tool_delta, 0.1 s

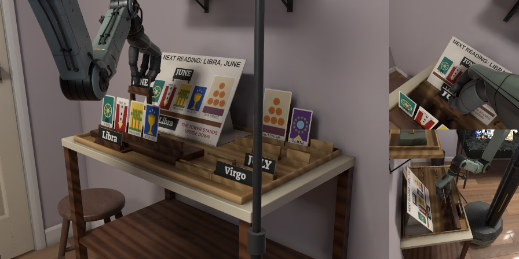R -191 238 1475, -19 98 5, 62 8 78, 0, tips 20 45 148, 27 64 150, 5 63 148, -16 59 145. Base. Camera 1272, -1 27 96, 100 3 0

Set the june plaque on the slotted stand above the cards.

R500500500500500500501t500499500i500501500m500501500r500501500
